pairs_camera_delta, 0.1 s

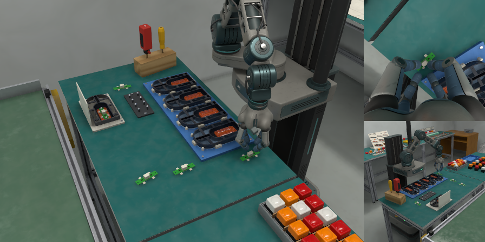R 234 75 1213, 1 78 62, -53 -52 67, 28, tips 0 -23 157, 23 0 157, 0 23 158, -23 0 158. Base. Camera 1675, -1 -78 -62

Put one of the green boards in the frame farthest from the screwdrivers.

position x=+0 y=+3 z=+1 rotation rx=+0.0 ry=+0.0 rz=+0.0 grip=-1 thumb thumb_x=+0 thumb_y=+0 thumb_z=+0 index index_x=+0 index_y=+0 index_z=+0 middle middle_x=+0 middle_y=+0 middle_z=+0 ring ring_x=+0 ring_y=+0 ring_z=+0 | base forward=+0 left=+0 turn_left=+0.0
